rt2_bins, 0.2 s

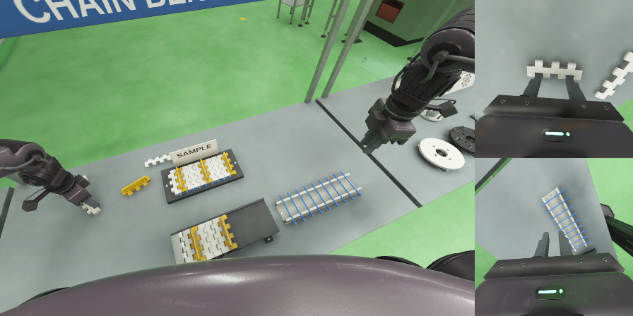R 422 -398 247, -1 0 -100, -99 17 0, 19. L 428 502 16, 0 0 -100, 65 76 0, 50. Base. Camera 127 -5 665, 56 -5 -83, -8 -100 0

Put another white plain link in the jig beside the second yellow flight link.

0 128 128 128 128 128 128 211 128 128 126 128 128 128 140 128 128 128
